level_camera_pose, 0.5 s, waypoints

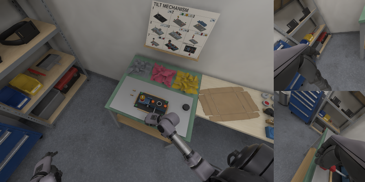R 90 846 213, 0 100 0, -92 0 39, 1, tips 16 37 124, 21 54 125, 5 52 126, -11 40 66, -27 37 59. L -447 779 -23, 0 100 0, 58 0 -81, 96, tips 15 12 123, 26 -105 124, 5 -106 125, -16 -106 122, -40 -102 103. Base. Head -36 60. Camera 1668, 0 87 50, 100 0 0
R522712303500600500408500539001t500500500i500500500m500500500r500500500l500500500 L388695244500600500558500419096t500500500i500500500m500500500r500500500l500500500 B500500500 E500500

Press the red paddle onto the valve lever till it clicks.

R523712303500600500408500539000t501518494i499488496m500491496r500500499l500500499
